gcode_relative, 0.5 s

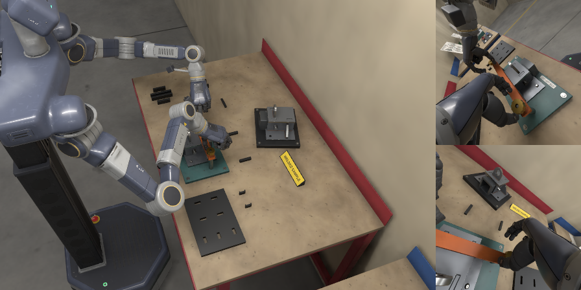R 506 -102 120, -1 0 -100, 98 -18 -1, 47, tips 15 13 125, 23 75 125, 6 75 125, -10 41 65, -21 39 59. L 492 91 120, 0 0 -100, 18 98 0, 48, tips 14 -11 124, 24 -75 125, 6 -75 125, -10 -39 65, -21 -39 60. Base. Camera 215 -969 1197, 21 61 -76, 94 -33 0

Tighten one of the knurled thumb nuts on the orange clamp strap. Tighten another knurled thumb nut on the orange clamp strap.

T1 G91 G1 X10.2 Y-30.7 Z-0.2 A0.0 B0.0 C0.0 S38.9
T1 M100 (thumb) 0.4 3.2 -0.6
T2 G91 G1 X-29.7 Y-11.8 Z-0.1 A0.0 B0.0 C0.0 S36.5
T2 M100 (thumb) 3.0 -5.1 0.0
T2 M100 (ring) 0.0 -1.0 0.4
M100 (base) 0.0 0.3 0.0
